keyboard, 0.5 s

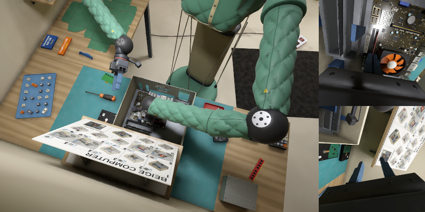R -211 839 418, -17 26 -95, 47 -83 -31, 47. L -51 1086 343, 0 100 0, 30 0 95, 2. Base. Camera 1138, -1 93 36, 100 1 0

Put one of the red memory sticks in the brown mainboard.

L> f8 x2
